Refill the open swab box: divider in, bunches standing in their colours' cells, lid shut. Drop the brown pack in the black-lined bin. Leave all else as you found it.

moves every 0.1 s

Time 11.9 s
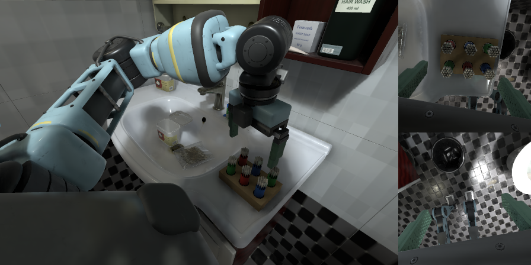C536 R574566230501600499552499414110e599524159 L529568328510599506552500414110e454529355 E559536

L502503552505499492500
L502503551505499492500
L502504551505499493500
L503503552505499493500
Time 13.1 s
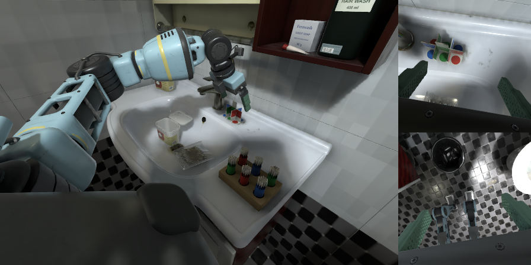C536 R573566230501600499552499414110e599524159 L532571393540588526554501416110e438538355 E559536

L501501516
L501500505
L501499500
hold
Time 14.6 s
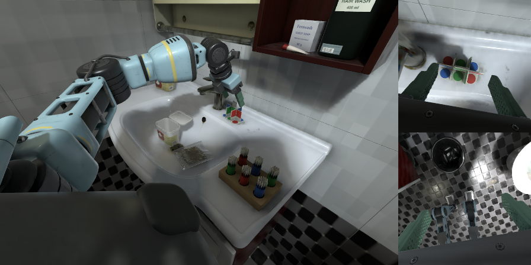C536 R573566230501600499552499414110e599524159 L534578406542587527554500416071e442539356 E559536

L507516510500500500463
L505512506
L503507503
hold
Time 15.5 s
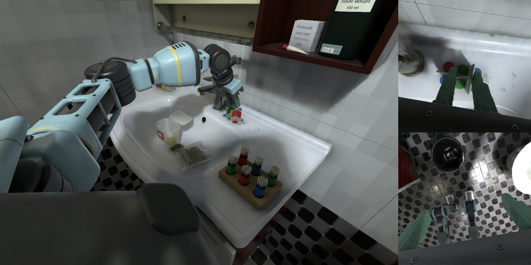C536 R574566230501600499552499414110e599524159 L535582409542587527554500416024e445540356 E559536

hold
L496494498
L490483495
L477481490
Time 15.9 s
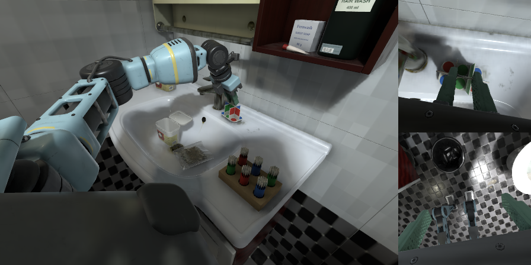C536 R573566230501600499552499414110e599524159 L533577407542586527554500416024e443540356 E559536

L462489484
L452499482
L450502481
L450506481500498500500
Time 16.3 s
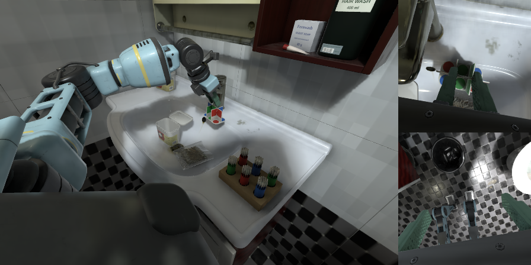C536 R574566230501600499552499414110e599524159 L515576400542586528554501416024e424542351 E559536

L450509483500495500500
L450514486500492501500
Re500499500 L451518489500489501500e461512475
L457519492500488501500
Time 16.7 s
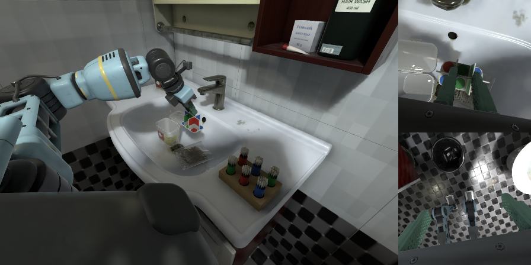C536 R574566230501600499552499414110e599524159 L491583394537586534566502425024e404547341 E559536

L467517494500490500500
L478513496500493500500
L490505499
L498501500500499501500
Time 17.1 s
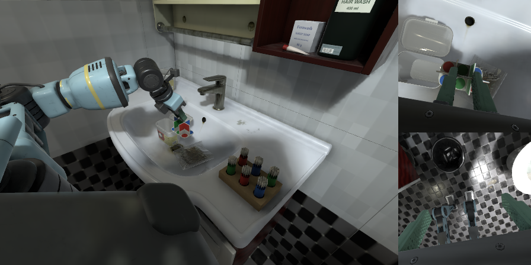C536 R574566230501600499552499414110e599524159 L483587393534586538572502431024e397549335 E559536

hold
hold
L491497508
L482495516
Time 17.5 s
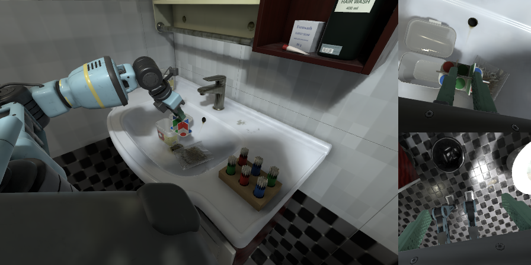C536 R574566230501600499552499414110e599524159 L481586395533586538572503431024e397549335 E559536

L478494520499501500500
L478494520499501501500e498504497
L478495520
L479499519
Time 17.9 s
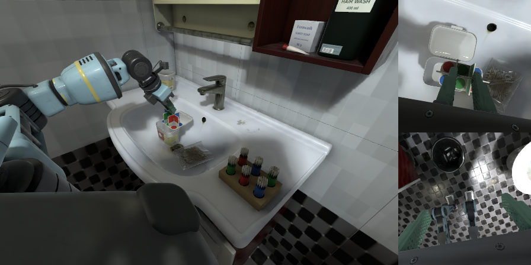C536 R574566230501600499552499414110e599524159 L471584403533587537571502430024e396550333 E559536

L482508516
L486516511
L492524506
L497528502
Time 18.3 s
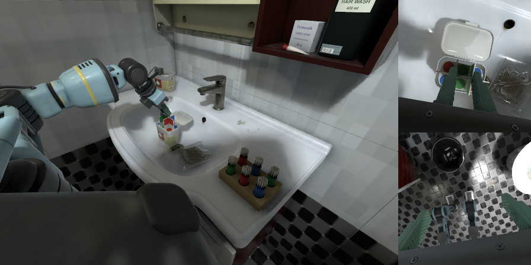C536 R574566230501600499552499414110e599524159 L466592408533587537571502430024e394550332 E559536

L500529500e500503499
L500529500e500505499
L499528500
L499525500
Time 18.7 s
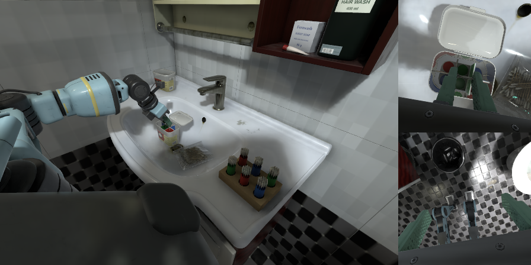C536 R574566230501600499552499414110e599524159 L466604408533587537572502430024e394551332 E559536

L500519499
L500512500
L499506500
hold
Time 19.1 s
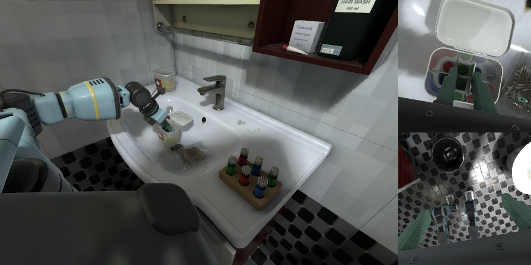C536 R574566230501600499552499414110e599524159 L466609408533587537571502430024e395551332 E559536

hold
hold
L500500500499500500511
hold
L500500500500500500500
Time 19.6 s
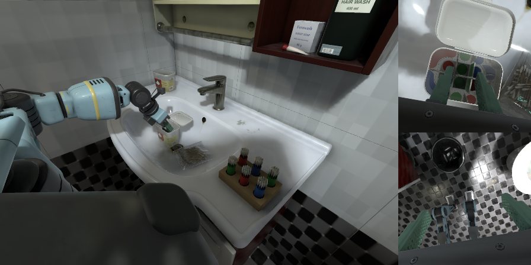C536 R574566230501600499552499414110e599524159 L466609408533587536571502430035e395550332 E559536

hold
L499492499
L498476496
L502464490499500501500
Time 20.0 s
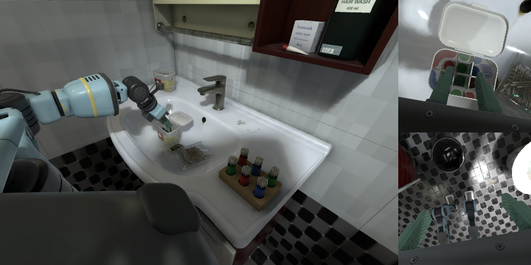C536 R574566230501600499552499414110e599524159 L465602406533587536572502430035e394550331 E559536

L510459482497501503500e500500500
L520464474496501505500e506498507
L530474467494501506500e514495514
L536482462492502507500e520493519
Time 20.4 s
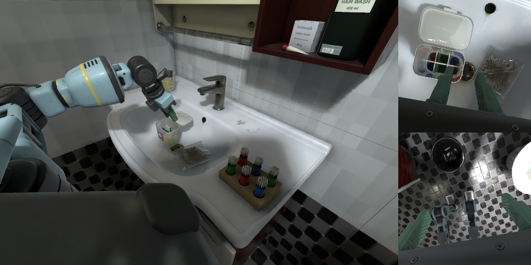C536 R574566230501600499552499414110e599524159 L473589396528591531571503429035e396549334 E559536

L538484461492502508500e525493522
L537485462493502508500
L537484462492502508500
L537483461492502508500
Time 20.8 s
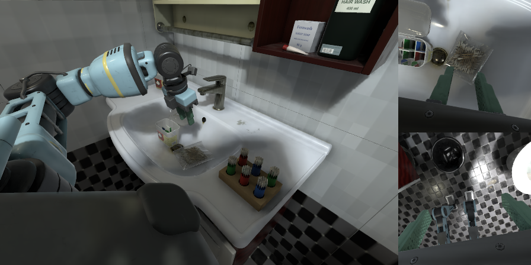C536 R574566230501600499552499414110e599524159 L491582377516597518568502427035e408545344 E559536

L537484461492502507500
L536485461492502507500
L536485462492502508500
L537486462493502507500e548486514
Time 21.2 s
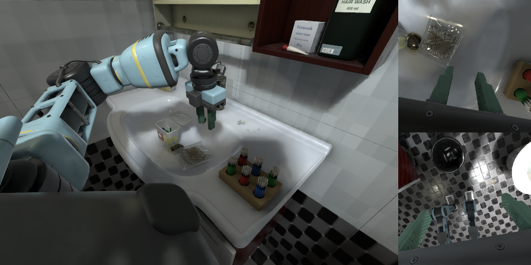C536 R574566230501600499552499414110e599524159 L505576363506599508566502425035e427541352 E559536

L538488461494502505500e547485510
L537492461496501504500
L537495461497501503500
L534498465498501502500
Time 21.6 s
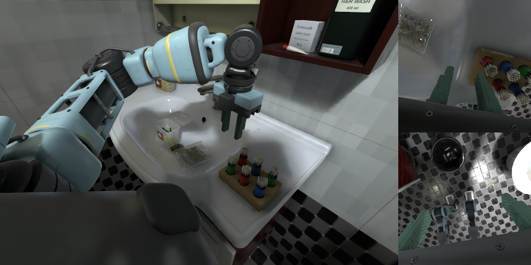C536 R574566230501600499552499414110e599524159 L523571344499600501564501423035e447535356 E559536

L528501471
L518502482
L507501492
hold
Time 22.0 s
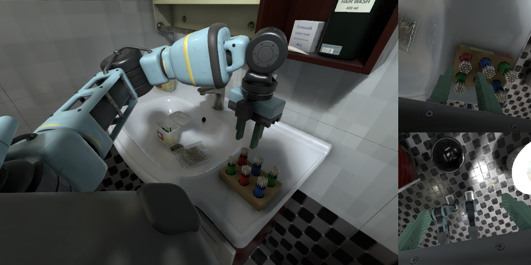C536 R574566230501600499552499414110e599524159 L529572337498600501564502423035e457534356 E559536

hold
hold
hold
L501508500499500500500e499500500
L501517500e499502500
